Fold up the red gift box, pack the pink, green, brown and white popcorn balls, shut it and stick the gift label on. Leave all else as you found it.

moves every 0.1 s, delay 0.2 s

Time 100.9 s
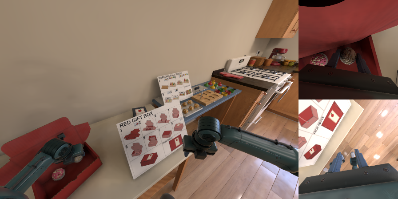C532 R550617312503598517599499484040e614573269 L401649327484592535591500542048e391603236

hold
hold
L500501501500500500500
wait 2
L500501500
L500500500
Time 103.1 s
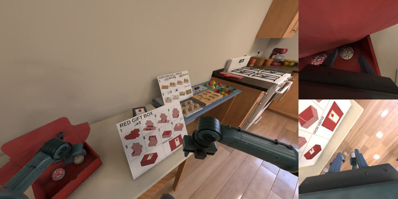C532 R550617312503598517599499484040e614573269 L401642326484592536591500542064e390603235

L480470460499501497500
L472481452499502496500
L469484450499501497500
L468484450499501498500
L466484450499500498500
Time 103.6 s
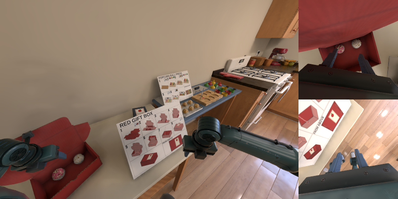C532 R550617312503598517599499484040e614573269 L392623307489593536591496540064e388597221

L464484451498499499500
L462483453498498500500
L456484459497496503500
L449487466496493506500
L444496481495489508500
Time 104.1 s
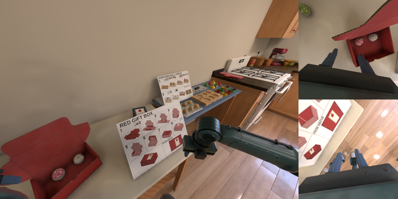C532 R550617312503598517599499484040e614573269 L373613281489594534591495542064e398593199

L440507497495487510500
L441518511495488509500
L444524519496490508500
L448528523497492506500
L450530524497494505500
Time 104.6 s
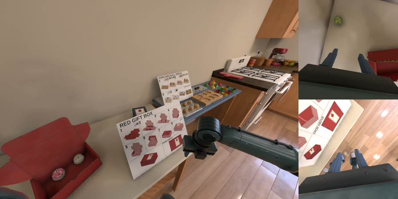C532 R549617312503598517599499484040e614573269 L342616278471593522581512558064e392588201

L451531525498496504500
L452532525498498502500e480492538
L454532526499500501500e481490541
L456531526499502501500
L466523519
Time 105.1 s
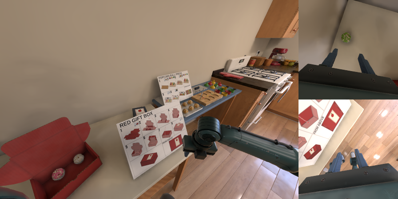C532 R549617312503598517599499484040e614573269 L316633291465592515575519563064e380586220

L482510508
hold
hold
hold
L496516498
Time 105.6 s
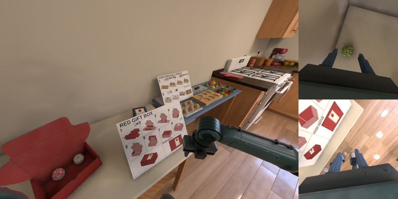C532 R549617312503598517599499484040e614573269 L305640297464592515576520562064e375582235

L492530496
L490533498
L490526501
L494515502
hold
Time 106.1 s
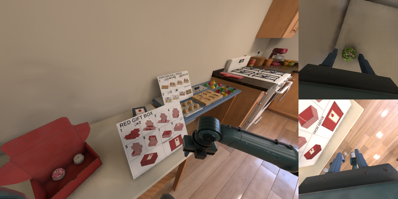C532 R550617312503598517599499484040e614573269 L302652296464592515576519562064e377584240

hold
hold
L500500499500500500496
hold
L500500500500500500496
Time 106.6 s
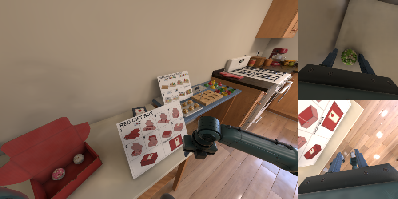C532 R549617312503598517599499484040e614573269 L301654297464592515576520562064e377585243

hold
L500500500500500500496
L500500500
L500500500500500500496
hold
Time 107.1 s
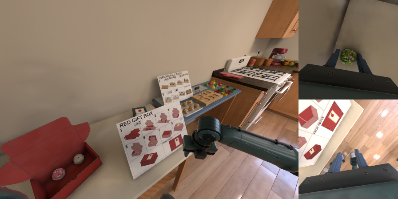C532 R550617312503598517599499484040e614573269 L301654297464592515576520562052e377585243

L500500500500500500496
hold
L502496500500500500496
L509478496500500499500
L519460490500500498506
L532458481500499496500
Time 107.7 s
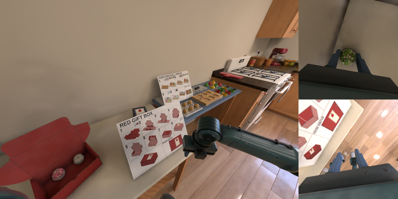C532 R550617312503598517599499484040e614573269 L301654297464592515576520562047e377585242

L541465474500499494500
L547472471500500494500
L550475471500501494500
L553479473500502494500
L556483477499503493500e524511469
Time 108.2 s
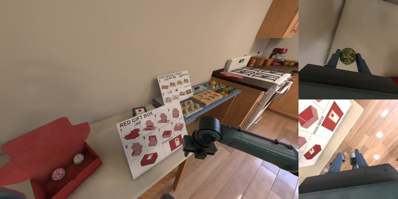C532 R550617312503598517599499484040e614573269 L321633284471594515577514562048e380585219

L559488483499505493500e526516477
L561493490499506493500
L562497500500506494500
L562500510500505494500
L560502520500503494500e502506504
